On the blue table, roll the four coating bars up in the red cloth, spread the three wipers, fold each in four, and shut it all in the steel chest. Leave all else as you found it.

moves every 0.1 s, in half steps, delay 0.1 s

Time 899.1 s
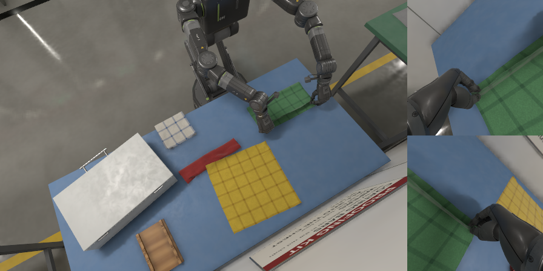C567 R567789381493598520555521419000t516544623i526555626m505554624r490541560l478540555e493725437 L638788417488598517462480590000t516459623i524446626m507447625r490459560l478460554e621722508

R501494498497500497500t498491501i498501500m502504501r500499505 L500494500496500499500t499506501i499496499m499494500
R504494495494500498500t499494501i499503500m500503501r500500502 L501494496494500498500t499505501i500496500m499496500r500500502l500500502
R505494494493500496500t500493500i499506499m500506500r500500502 L504494493493500496500t500507500i500494500m499494500r500500502
R505494491494500495500r500500501 L505496491493500496500m500494500
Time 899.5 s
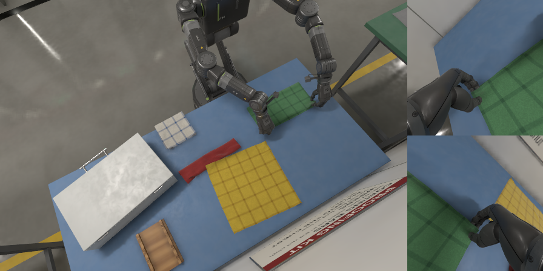C567 R568788379495598517556517419015t515532625i523561625m506562626r490540565l479539559e493725437 L638788416489599513462484591016t515469624i524438625m506438625r490460565l478460559e621722509

R504494490494500495500i500505500 L505496491493500496500
R505496491494500495500 L504494490493500496500e495498493
R505494491491500495500t500498500i500502500m500502500e503496500 L504494490491500498500t500502500i500498500m500498500e497496495
R504492490490500494500t500498500i500502500m500502500 L505490491490500496500i500498500m500498500
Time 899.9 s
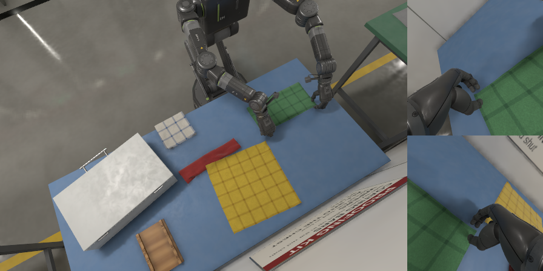C567 R569788377498599512556511418024t515527624i523567625m507567625r490540566l479539559e493725436 L640788413491599508462489592024t515473624i524434625m506433625r490460566l478460559e621722508

R505484488488500492500 L506486490488500495500i500498500
R506486490488500492500 L506484490487500494500
R505484491488500492500t500497500i500503500m500503500 L504484493487498494500t500503500i500497500m500497500
R499480510493504496500t500493500i500506500m500506500 L492478506491496495500t500507500i500494500m500494500
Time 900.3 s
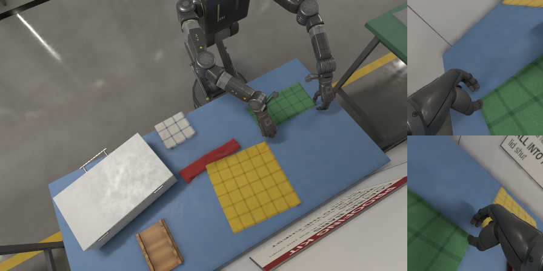C567 R571785374503600504557501418029t515525624i523569625m507569625r490540566l479539559e490724436 L641785410495600499461499592028t515475624i524431625m506431625r490460566l478460559e623721510

R495472530494508500500 L478474523498492496500
R493470542497510503500 L468468534501492496500t500504500
R492468543497510503500 L469470536502490494500
R492470540499510504500 L470472535501490496500
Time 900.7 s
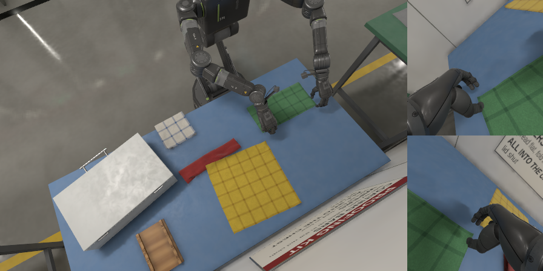C567 R570780380503600501551500414040t515519624i524574625m507574625r490540566l479539559e485719434 L637780416499600498456501590039t515481624i524426625m506426625r490460566l478460559e629713516

R494472537499508504500e491472498 L473474532503490497500
R496484526499506504500 L482482521
R498492511499502502500 L492490509
hold
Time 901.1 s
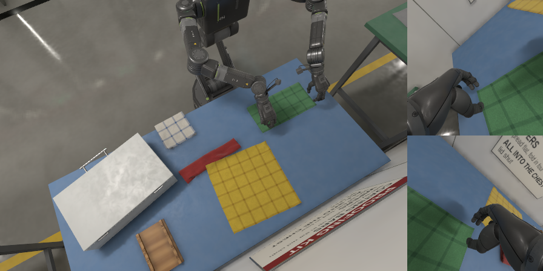C567 R569777385500600500548500412040t515519624i524574625m507574625r490540566l479539559e483715433 L633776420500600499452501588040t515481624i524426625m506426625r490460566l478460559e631709519

hold
hold
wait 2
R500494503
hold
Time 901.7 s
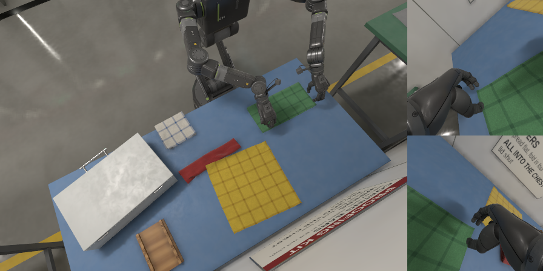C567 R569777385500600500548500412040t515519624i524574625m507574625r490540566l479539559e483715433 L633776420500600500452500588040t515481624i524426625m506426625r490460566l478460559e631709519

hold
hold
R500500516500514500500 L491500511501514498500
R498500530503528500500 L486500519503526500500
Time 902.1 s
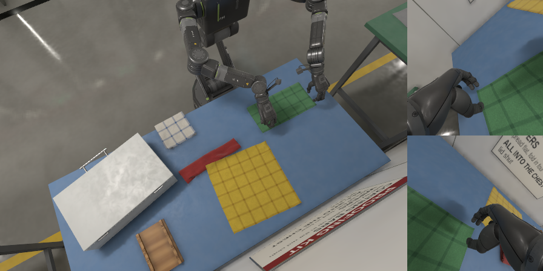C567 R569776385500600500547500412040t515519624i524574625m507574625r490540566l479539559e483715433 L633776420500600500453500588040t515481624i524426625m506426625r490460566l478460559e631709519

R500500540504534501500 L483500525504534501500
R500500537504534501500 L484500528504534501500e514500520
R500502537504534501500 L481502526504534501500e511498518
R500502537504534501500 L482502524504534501500
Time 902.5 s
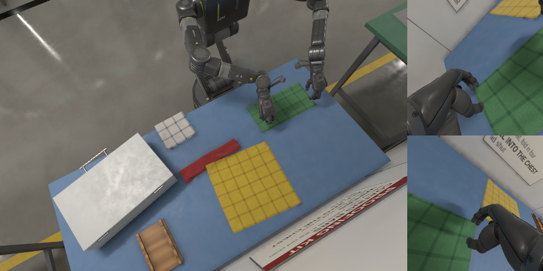C567 R570777393500600503525502403040t515519624i524574625m507574625r490540566l479539559e487714434 L630777425500600503475498597040t515481624i524426625m506426625r490460566l478460559e634709524

R500502537504534501500 L482502524504534501500
R500502537504534501500 L483500525504534501500
R500502537504534501500e529498509 L481500526504534501500
R498504536504534501500e529500509 L482502524503534503500
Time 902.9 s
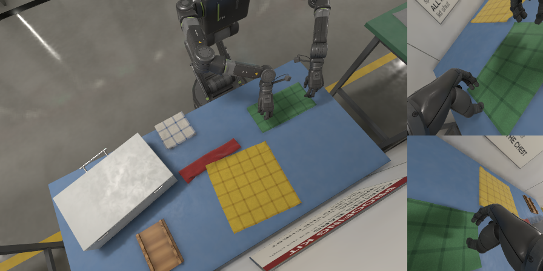C567 R570778400501600505501505400040t515519624i524574625m507574625r490540566l479539559e492714436 L626778430501600506499494600040t515481624i524426625m506426625r490460566l478460559e637711528

R501514527502534501500e535508512 L484516518502534501500
R504526520500534500500e538518514 L492526512500534500500
R507534514500534500500 L493532508500536500500
R506532511500532500500 L493532505500532500500
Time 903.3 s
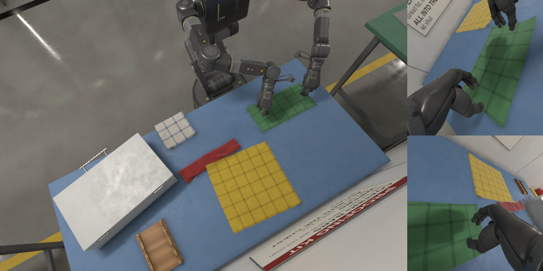C567 R571782405502600506477506403040t515519624i524574625m507574625r490540566l479539559e499717438 L624782433502600506523494597040t515481624i524426625m506426625r490460566l478460559e637717529

R502526510500520500500 L493526505500520500500
R499516504 L496518505
R496512502 L497512503
R497512500 L497512500
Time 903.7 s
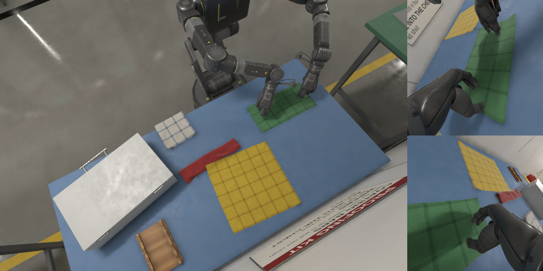C567 R572787406503600506465507407040t515519624i524574625m507574625r490540566l479539559e502720440 L624787433502600506534494594040t515481624i524426625m506426625r490460566l478460559e637721528

R497514500 L498512499
R497514500 L497512500
hold
hold
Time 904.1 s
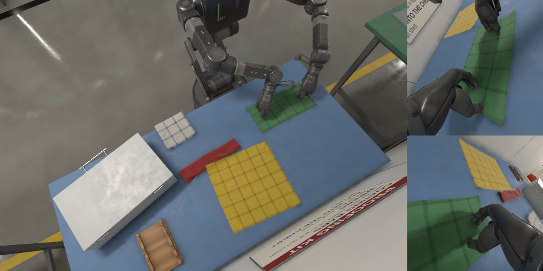C567 R572790406503600506465506406040t515519624i523574625m507574625r490540566l479539559e502721440 L624790433502600506534494594039t515481624i524426625m506426625r490460566l478460559e636722528

R499500502m500501500 L499500502501502498500
L499500502i500499500
Ri500501500
hold
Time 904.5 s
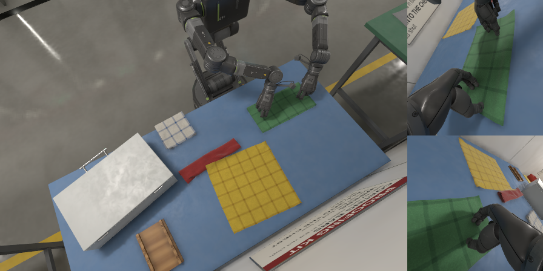C567 R572790406503600506465506406040t515519624i523574625m507574625r490540566l479539559e503721440 L624790433502600506535493593040t515481624i524426625m506426625r490460566l478460559e636722528

R497500500500498500500 L495500506500496500500
R496500499500492500500i501501501 L488500514500492500500m500499500
R493500499500488500500 L483500520500490500500
R493500499503488500500m499501501 L483500523501488498500e510482516
R491500498503486500500 L479500524501486498500e509478513
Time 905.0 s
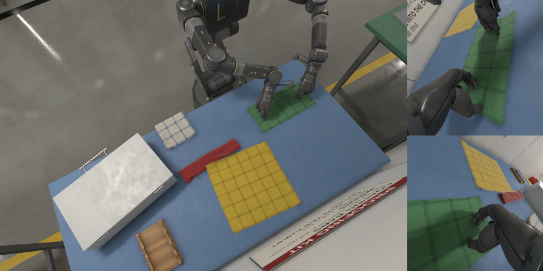C567 R571790406502600506470506405040t515519624i524574626m506574625r490540566l479539559e501721439 L622790436502600506530494595040t515481624i524425625m506425625r490460566l478460559e638720530

R493500496500484500500m500500501 L475500526500484500500e510478516
R494500495500482500500m501500500 L472500529500482500500i500500501
R495500493500480500500i500502500 L472500529500480500500
R495500493501480498500m500501500 L474500527503480500500
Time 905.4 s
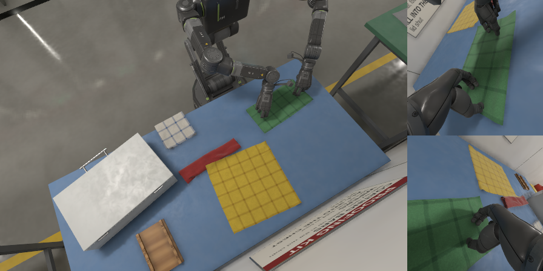C567 R571790405501600506481506402040t515519624i524573626m506574625r490540566l479539559e497721438 L617790441501600506518494598041t515481624i524425626m506425625r490460566l478460559e640716534

R495500496501482498500 L473502525503482500500
R495500496500486500500i500503500e490492496 L473502522503484500500i500501500
R497500497500486500500 L475502520501486498500
R497500497500484500500m500502500 L476502522501486498500
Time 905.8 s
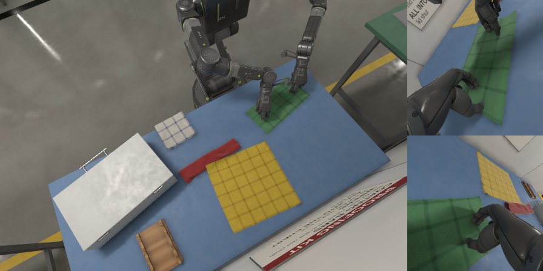C567 R570790405501600506493506400040t515519624i524574625m506574625r490540566l479539559e495719437 L612790445500600506506494600041t515481624i523425626m506425625r490460566l478460559e641714536

R497500497500484500500 L476502522502486501500
R497500497500486500500 L475502520502486501500
R498500499503486500500 L473502519503484500500i501501499e498498496
R498500499503486500500 L474502517501484498500e500496497
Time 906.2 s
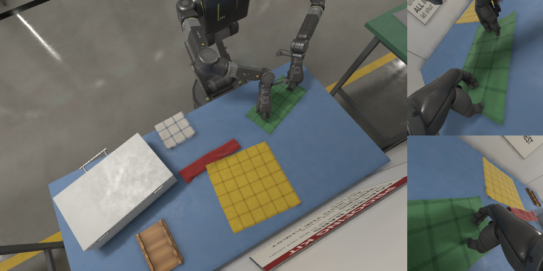C567 R570790404500600506504506400041t515519624i523575625m506575625r490540566l479539559e492719436 L608790449500600506496494600040t515481624i523426626m506425625r490460566l478460559e641714537

R498500499500484500500 L474502517501486498500
R498500499500484500500i501501500 L474500517500486500500
R500500497500484500500 L474500517502486501500
R501500498500486500500 L473500516502484501500
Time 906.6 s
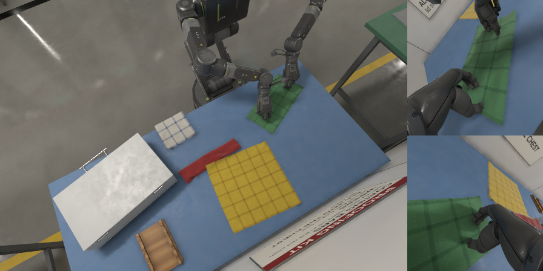C567 R570790404499600506515506401041t515519624i524575625m506575625r490540566l479539559e490719435 L603790452499600506486494599040t515481624i524426625m506426625r490460566l478460559e641715536

R501500498500484500500 L471500515501484498500
R501500498500484500500i500500501m500500501 L471500515501484498500i499499501m500500501
R501500498501484498500 L470500514500484500500
R501500498501484498500 L468500515502484501500
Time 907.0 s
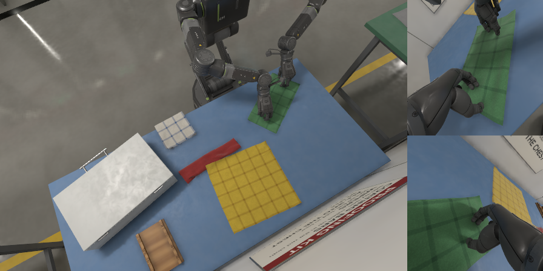C567 R571790403499600506525506403041t515519624i524575626m506575625r490540566l479539559e489720435 L598790455499600506475494597040t515481624i524425625m506425625r490460566l478460559e640716534

R501502498502484501500 L470502514502484501500
R503502500502482501500i500501500e497496500 L470502514502484501500
R504502501500482500500 L471502512501482498500
R504502501500484500500 L471502512501482498500i501501500
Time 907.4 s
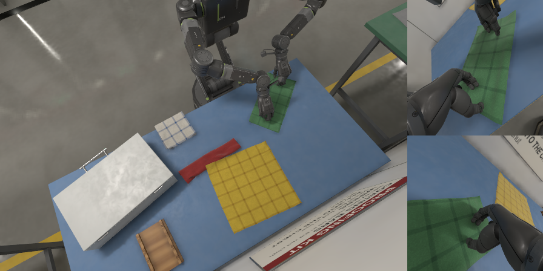C567 R572790403498600506536507407040t515519624i524574626m506574626r490540566l479539559e487719435 L593790457498600506464494593041t515481624i523425626m506425626r490460566l478460559e638717531

R506502500500484500500m501500500 L472502511500484500500
R506500500500484500500 L472500511502484501500m500501500
R506500500501484498500 L471500509502484501500
R506500500503482500500i500502500m500501500 L468502509502482501500m500501499e481502467
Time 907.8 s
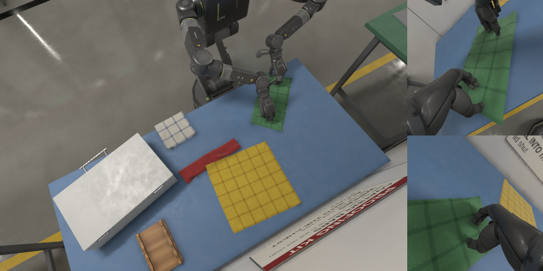C567 R573790402497600505547506412040t515519624i524574626m507574625r490540566l479539559e487719434 L587790459497600505453494588040t515481624i524426626m506426626r490460566l478460559e636719526

R506500500502478501500 L464502508500478500500
R508500499500476500500 L459500507501476498500
R510500501500476500500 L458500506503476500500m500499500
R513500500500476500500 L459500504502476501500i500500499
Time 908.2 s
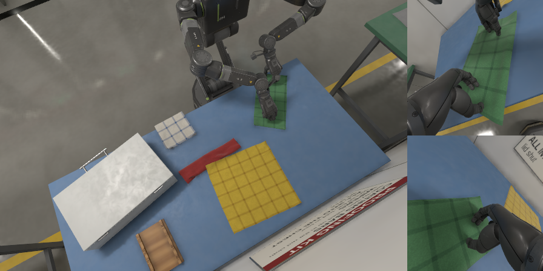C567 R575790402497600505560506420040t515519624i523574625m507574625r490540566l479539559e486720434 L580790460497600505440494580040t515481624i524426626m506427625r490460566l478460559e631720519

R514500502500474500500m499501500 L461502503500476500500
R513500503500474500500 L462500501500476500500
R513500503502474501500e507502504 L462500499502474501500
R513500503502476501500i501501500e513502503 L463500497502474501500
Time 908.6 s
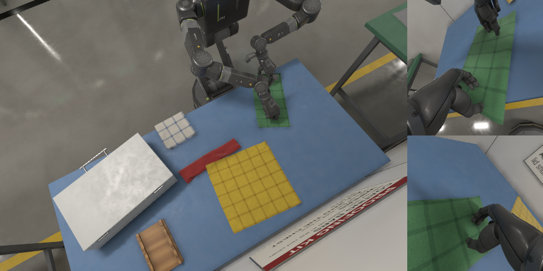C567 R578790402495600504573506432041t515519624i523574625m506575625r490540566l479539559e487721435 L573790460496600504427494569040t515481624i524426625m506426625r490460566l478460559e624723511

R515502505500476500500e513506503 L464500496500476500500i500500501m500500501
R516502506500476500500 L466500494500476500500
R516500509500474500500m501501500 L466500494500476500500
R516500509500474500500 L467500493500476500500
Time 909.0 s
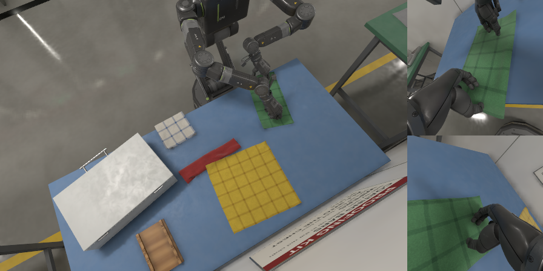C567 R581790402495600504583506445040t515519624i524574625m506575625r490540566l479539559e490722435 L566790459495600503416494555040t515481624i524426625m506426625r490460566l478460559e616726504

R515500507500476500500 L468500491502476501500i499500500
R516500509502476501500i500502500 L468500488502476501500m500499500e457502471
R515500510502476501500 L468502488500476500500e455486469
R513500509500480500500m500500501 L474502491500480500500e463484476
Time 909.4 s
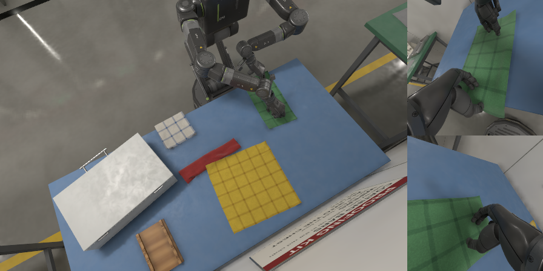C567 R584790404494600503592507460041t515519624i524574625m507575625r490540566l479539559e492725436 L559790457494600503408494540040t515481624i523426625m506426625r490460566l478460559e607727498

R506500505500488500500 Li501500500e481492489
hold
hold
hold
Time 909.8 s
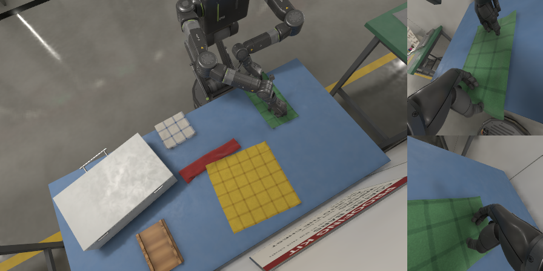C567 R585790404494600502594506467041t515519624i524575625m506574625r490540566l479539559e493725437 L557790456494600502406494533041t515481624i523425625m506425625r490460566l478460559e604725497

Ri500501501
hold
Rt500502500i500499500m500498500 L502500501t500498500i500502500m500502500
R503496503502502501500t500507500i500493500m500492500 L504494501t500493500i500508500m500508500
R507488501t500511500i500488500m500488500 L508486499499502502500t500489500i500512500m500512500
R508480499499504502500t500511500i500489500m500493500 L510480498500504500500t500489500i500511500m500510500
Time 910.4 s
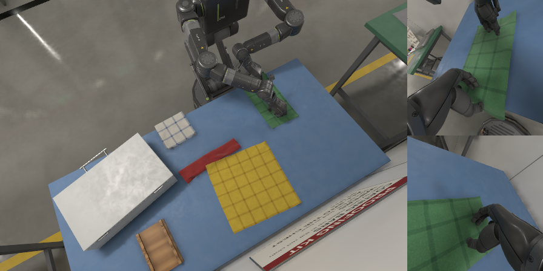C567 R586790404494600503594507467032t515523624i524570626m507569626r490540566l479539559e494725437 L557789456494600503406494533031t515477624i524430625m506430625r490460566l478460559e605725497

R508476499t500503501m500495500 L510480498500504500500t501495499i500503499m500503499r500499499
R505478504500504500500t500503500 L511480499500504500500t500501500i500502500m500502500r500499500
R499480504500504500500t500499500m500499500 L511482502500504500500t500504500i500496500m500496500
R488482511498506496500t500497500i500503500m500503500 L513486506495512496500t500509500i500491500m500491500
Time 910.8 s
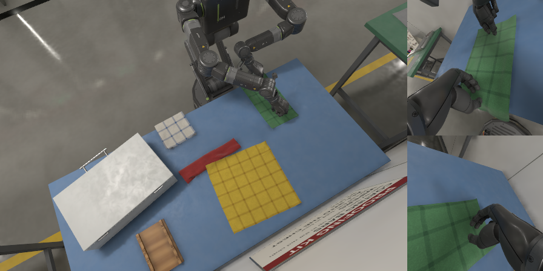C567 R587786404494600503593507464017t515530625i524562625m506562626r490540566l479539559e495723437 L559786455494600503407494536018t515471624i524437625m506437625r490460566l478460559e607722498

R476482516498508490500t500491500i500510500m500510500 L514490512491520492500t500512500i500486500m500486500
R463484524498510487500t500488500i500514500m500514500 L513492516488526490500
R458482527498510487500t500490500i500512500e433482482 L514492517489528488500
R457484532499510489500e434482488 L514494517489528488500e524478512
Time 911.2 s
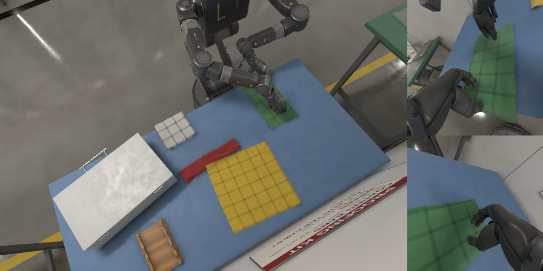C567 R582783407500600501591500459038t515520625i524573626m507574626r490540566l479539559e482720433 L562784457500600497413501549044t515482624i524424625m506423625r490459566l478460559e612719500

R458486530500508487500e437488490 L516494519488526490500
R458486530500508487500 L517494520488526490500
R457486529499510489500 L517496520488528490500
R457486532499510489500 L516496519489528488500
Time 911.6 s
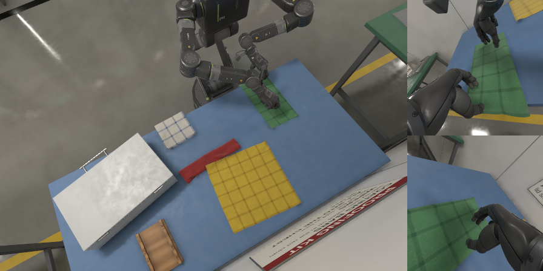C567 R574780413509600500588492453045t515517625i524577625m507577626r490540566l479539559e469718432 L566783460506599488425512565046t515483624i524423625m506423625r490459566l478460559e617716504

R458490533499510489500t500499500m500501500 L513498519489526488500t500502500i500498500m500498500
R459494538496508489500t500498500i500502500m500502500 L513500519487526491500
R459498544493508486500 L511502520482526493500e518490519
R458500548493506486500 L511504520482524493500
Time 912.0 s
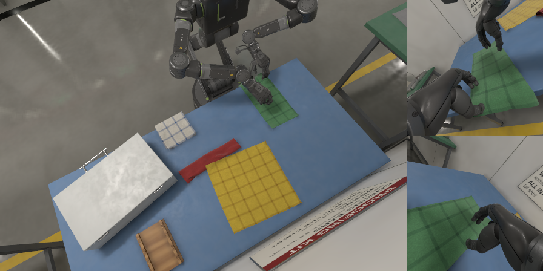C567 R565778420518598497583483448048t514516625i524578625m507578626r490540566l479539559e457721433 L569783463510597478440524576049t515485624i524421625m506421625r490459566l478460559e621713508

R460502550493506486500 L509504521482524493500
R460502550493506486500 L509506521481524494500
R461502551492508488500 L509506521480524493500
R460504553492508488500e455528519 L509508521481524494500e523516525
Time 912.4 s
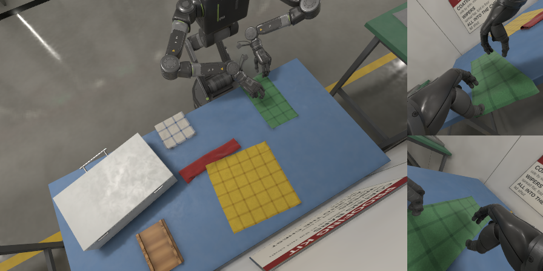C567 R557779429528596491579472445049t514515625i524579625m507579626r490540566l479539559e446729436 L570784466510592463455537581049t515485624i524421625m506421625r490459566l478460559e625714511

R460504553493506486500 L509508521481524494500e529524533
R461506551493506486500 L509508521481524494500e534534543
R465508549492506488500t501498500i500501500m500502500 L507510519482524493500t500502500i500498500m500498500e535540549
R471514549489506485500t501496500i500503500m500503500 L503510515481520494500t500504500i500497500m500497500e527544545
